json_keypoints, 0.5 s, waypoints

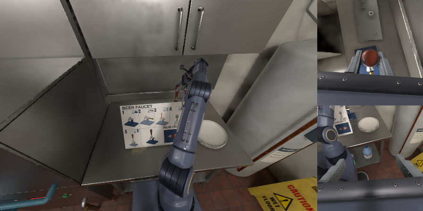R 281 -170 424, 17 81 -56, 98 -20 0, 110. L 193 752 265, -54 15 -83, 28 96 -1, 34. Base. Head 84 42. Camera -20 85 707, 8 74 -67, 99 -10 0
{"right": {"points": [260.6, -267.9, 491.7, 216.8, -157.4, 424.6, 344.2, -183.5, 424.4]}, "left": {"points": [257.9, 734.1, 364.5, 200.4, 778.4, 265.1, 185.3, 726.6, 265.5]}, "base": [0.0, 0.0, 0.000], "head": [1.467, 0.732]}

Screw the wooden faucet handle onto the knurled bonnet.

{"right": {"points": [260.5, -268.0, 491.6, 216.8, -157.5, 424.5, 344.1, -183.6, 424.4]}, "left": {"points": [258.0, 733.4, 347.7, 196.2, 762.4, 248.5, 190.2, 743.1, 248.6]}}
